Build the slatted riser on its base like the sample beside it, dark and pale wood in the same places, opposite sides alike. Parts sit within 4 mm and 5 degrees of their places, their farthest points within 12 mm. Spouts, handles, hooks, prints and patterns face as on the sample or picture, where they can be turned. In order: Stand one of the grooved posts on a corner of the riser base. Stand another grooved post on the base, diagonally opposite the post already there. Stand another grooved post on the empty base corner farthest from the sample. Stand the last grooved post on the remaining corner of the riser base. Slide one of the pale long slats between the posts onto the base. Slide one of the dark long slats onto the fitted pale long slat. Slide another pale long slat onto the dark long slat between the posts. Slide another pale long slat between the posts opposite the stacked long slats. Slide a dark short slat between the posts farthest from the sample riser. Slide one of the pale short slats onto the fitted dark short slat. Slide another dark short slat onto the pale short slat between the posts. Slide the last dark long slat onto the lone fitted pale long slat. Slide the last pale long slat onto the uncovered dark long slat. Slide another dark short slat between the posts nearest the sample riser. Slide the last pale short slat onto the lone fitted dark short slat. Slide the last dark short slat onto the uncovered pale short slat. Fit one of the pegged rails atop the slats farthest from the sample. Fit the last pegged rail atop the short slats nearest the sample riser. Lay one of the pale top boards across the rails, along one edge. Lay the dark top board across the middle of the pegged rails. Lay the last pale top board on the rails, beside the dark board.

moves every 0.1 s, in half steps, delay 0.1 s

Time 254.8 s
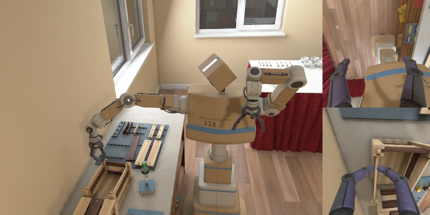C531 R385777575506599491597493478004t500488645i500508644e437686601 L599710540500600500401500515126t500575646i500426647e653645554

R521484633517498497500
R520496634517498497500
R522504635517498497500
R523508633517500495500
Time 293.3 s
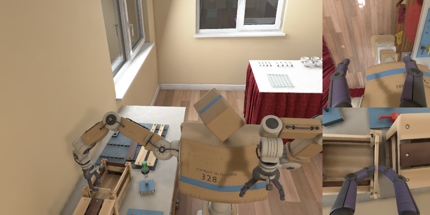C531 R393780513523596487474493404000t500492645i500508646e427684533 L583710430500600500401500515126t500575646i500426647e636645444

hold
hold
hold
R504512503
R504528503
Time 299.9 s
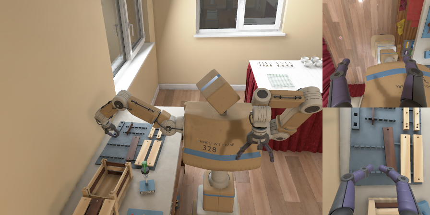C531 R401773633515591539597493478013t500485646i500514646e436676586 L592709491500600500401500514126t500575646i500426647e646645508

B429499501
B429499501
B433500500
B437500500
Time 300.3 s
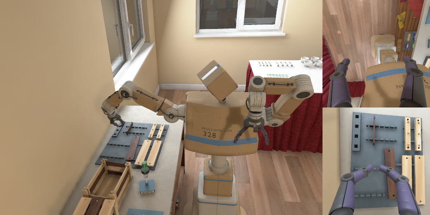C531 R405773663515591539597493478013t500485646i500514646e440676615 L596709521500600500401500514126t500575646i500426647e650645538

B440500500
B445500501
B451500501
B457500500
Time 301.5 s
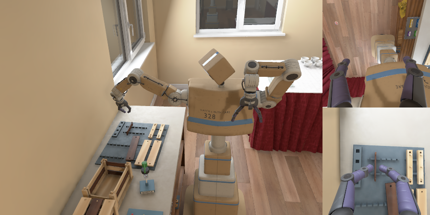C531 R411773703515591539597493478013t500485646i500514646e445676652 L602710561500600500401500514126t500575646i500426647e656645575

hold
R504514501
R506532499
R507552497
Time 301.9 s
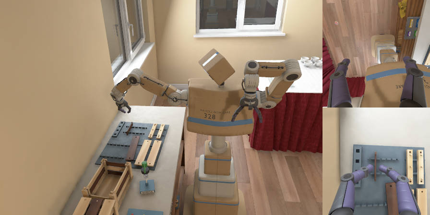C531 R411775703515591539597493478013t500485646i500514646e444678652 L602710561500600500401500514126t500575646i500426647e656645575

R509568498500502500500
R509574498
R507572497
R506558499502500502500
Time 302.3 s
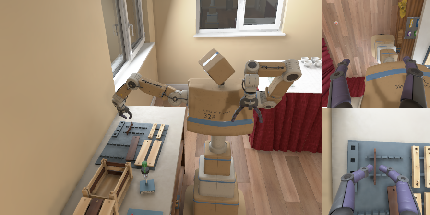C531 R412790702516591539597493478013t500485646i500514646e441689653 L602710561500600500401500514126t500575646i500426647e656645575

R506546499
R502528500
R502518500500500500500
R502510500
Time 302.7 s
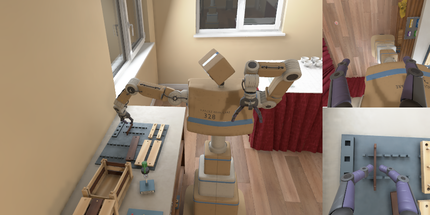C531 R412799701515590540597494477013t500485646i500514646e439694653 L602710561500600500401500514126t500575646i500426647e656645575

R502504502
hold
hold
R504496501
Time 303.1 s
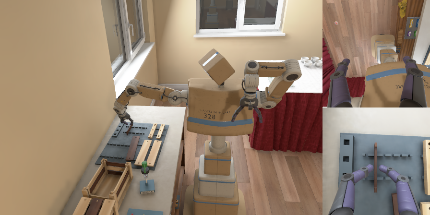C531 R412801701515590540597494477013t500485646i500514646e439696652 L602710561500600500401500514126t500575646i500426647e656645575

hold
R504500501
R504514503
R505528503
R504534503
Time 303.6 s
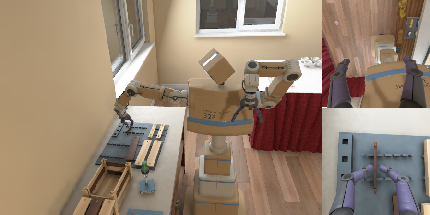C531 R413804702516590540597493477013t500485646i500514646e438699652 L602710561500600500401500514126t500575646i500426647e656645575

R502528502500500500500
R502518500
R502510500
hold
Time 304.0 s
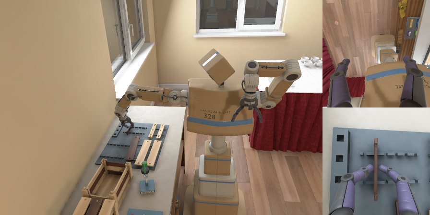C531 R413809702516590540597493477013t500485646i500514646e438704651 L602710561500600500401500514126t500575646i500426647e656645575

hold
hold
Rt500504500i500495500
hold
Rt500504500
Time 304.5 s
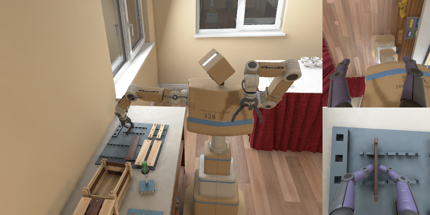C531 R412809702516590540597493477009t500487646i500512647e438704650 L602710561500600500401500514126t500575646i500426647e656645575

Rt500504500i500495500
Rt500501500i500498499
Rt500510495i500483492
Rt500520489i500469481
Rt500527483i500462472
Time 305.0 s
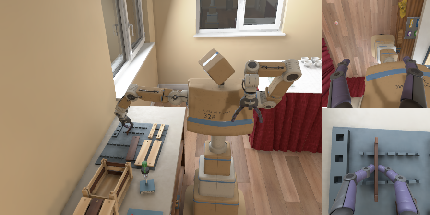C531 R412809702516590540597493477002t500490645i500509646e438704650 L602710561500600500401500514126t500575646i500426647e656645575

R504492501i500463473
R504484501i500462473
R502474500
R502466500
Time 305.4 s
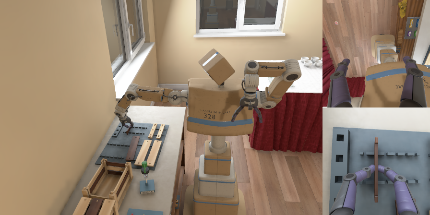C531 R413808702515590540597493477000t500491645i500508646e438702651 L602710561500600500401500514126t500575646i500426647e656645575

R504464501
R504468501
R502478502
hold
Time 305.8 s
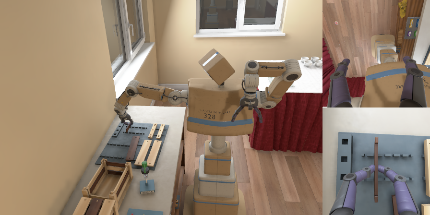C531 R413801702515590540597494477000t500491645i500508646e439696652 L602710561500600500401500514126t500575646i500426647e656645575

hold
hold
hold
R502476498
R504452493500496500500
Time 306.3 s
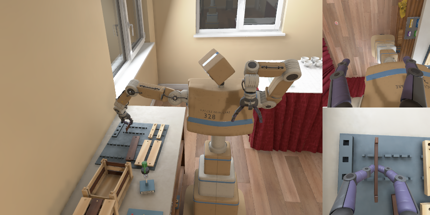C531 R413801702516590540597493477000t500491645i500508646e439695652 L602710561500600500401500514126t500575646i500426647e656645575

R502432472500486500500
R501424447500476500500e517420475
R498422420498462500500
R498426398498452500500
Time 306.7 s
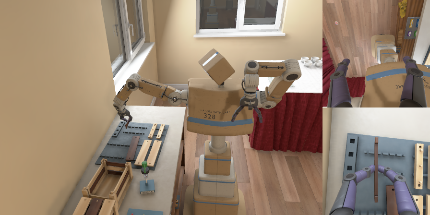C531 R412789696511590541599494487000t500491645i500508646e442683650 L602709561500600500401500514126t500575646i500426647e656645575

R497434385500446500500
R498444379500442500500
R497452377500442498500
R497458377498442498500
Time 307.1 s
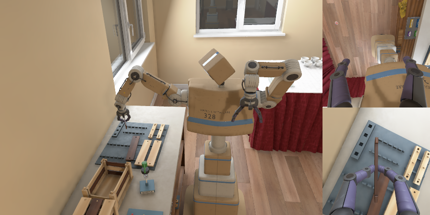C531 R411774669492590542595494530000t500491645i500508646e451663638 L602710561500600500401500514126t500575646i500426647e656645575

R497462375498440500500
R499468377498440500500e524474470
R497470373498438500500e513488497
R497476377498440500500e496506520
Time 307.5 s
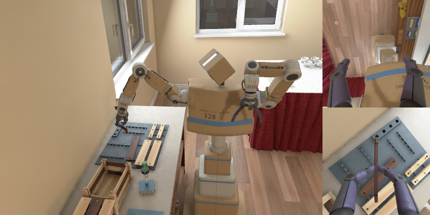C531 R409766642475590535572493569000t500491645i500508646e456656632 L602710561500600500401500514126t500575646i500426647e655645575

R495480383498442500500e484518517
R496486391500446500500e484516497
R498494412500458500500
R499502434498468500500
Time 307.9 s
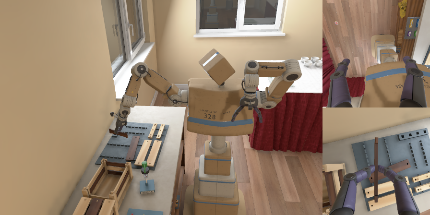C531 R408763617463590522539493592000t500491645i500508646e454659632 L602709561500600500401500514126t500575646i500426647e655645575

R500508461498480502500
R502510480498488502500
R504506493
R502500498
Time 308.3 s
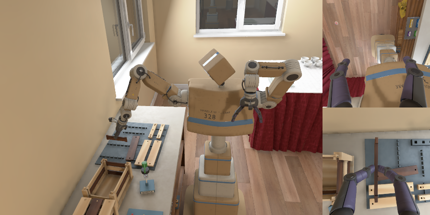C531 R407765609461590517526494596000t500491645i500508646e452661630 L602709561500600500401500514126t500575646i500426647e656645575

hold
hold
hold
B503500500
B507500500
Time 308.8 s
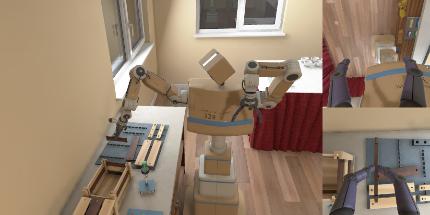C531 R407765609460590516526494596000t500491645i500508646e452661629 L602709561500600500401500514126t500575646i500426647e656645574

B513500500
B519500499
B524500499
B529500499
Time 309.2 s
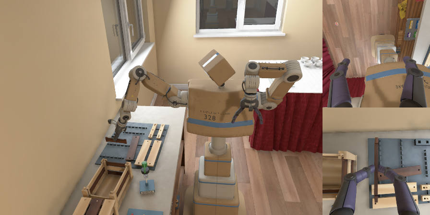C531 R406765603460590516526494596000t500491645i500508646e451661622 L601709555500600500401500514126t500575646i500426647e654645567

B533500500
B538500499
B541500499
B544500499
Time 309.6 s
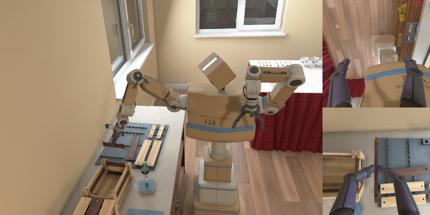C531 R404765589461590516527494596000t500491645i500508646e449661607 L599710540500600500401500515126t500575646i500426647e652645551

B547499499
B549499499
B551500499
B551500499
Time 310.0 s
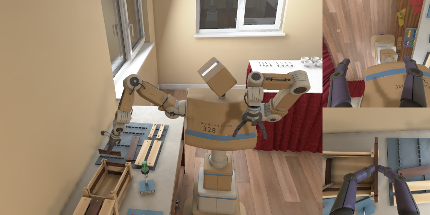C531 R401765569461590517527494596000t500491645i500508646e445661587 L595710520500600500401500515126t500575646i500426647e648645531

B550500499
B550500499
B550500499
B547500499
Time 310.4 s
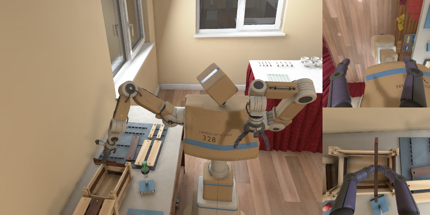C531 R397765548461590517527494596000t500491645i500508646e442661566 L592709498500600500401500515126t500575646i500426647e645645509

B545500499
B541500499
B538500499
B535499499
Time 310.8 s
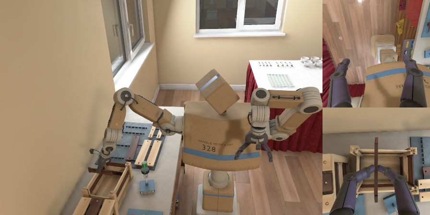C531 R394765530461590517527494596000t500491645i500508646e440661549 L589710480500600500401500515126t500575646i500426647e642645491

B530499500
B525500500
B521500499
B514500499
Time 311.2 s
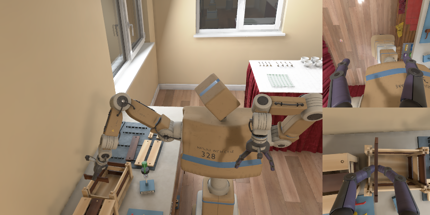C531 R392765518461590517528494596000t500491645i500508646e438661538 L586709467500600500401500516126t500575646i500426647e640645480

B509500500
hold
hold
hold
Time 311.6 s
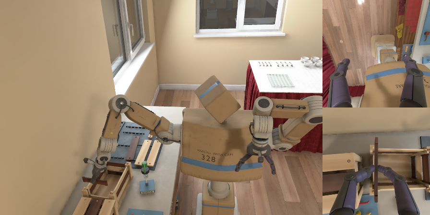C531 R392765515461590517528494596000t500491645i500508646e437661536 L586709464500600500401500516126t500575646i500426647e640645478

hold
hold
R507506497
R513516496500498500500
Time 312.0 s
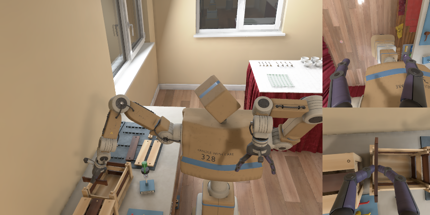C531 R392765515461590517528494596000t500491645i500508646e437661535 L586710464500600500401500516126t500575646i500426647e640645477

R515522497
R513524496500498500500
R509522498
R506518499
